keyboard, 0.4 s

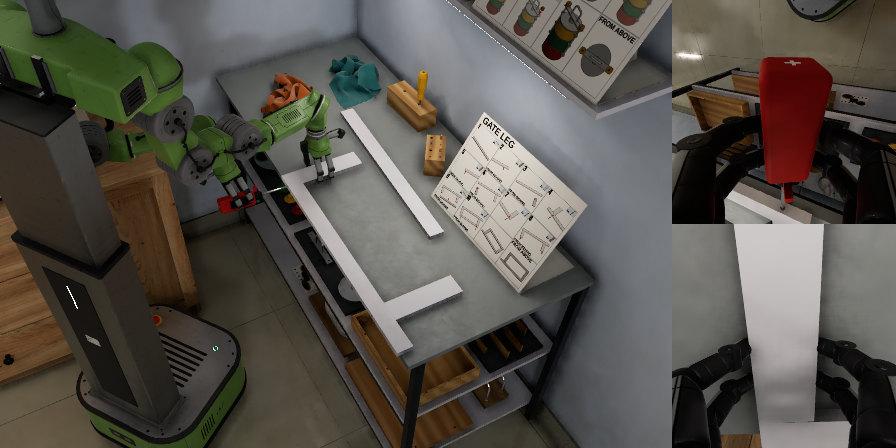R -65 1449 1583, 1 100 1, 44 0 -90, 52, tips 20 -34 145, 18 34 145, -18 35 145, -18 -34 145. L -291 1450 1456, 36 91 -21, -41 36 84, 34, tips 19 27 145, 18 -23 142, -18 -22 142, -18 28 145. Base. Camera 1463, -1 73 68, 100 1 0

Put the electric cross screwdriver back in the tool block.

R> d6 r6 w4 x14 L> a8 f4 s4 x15
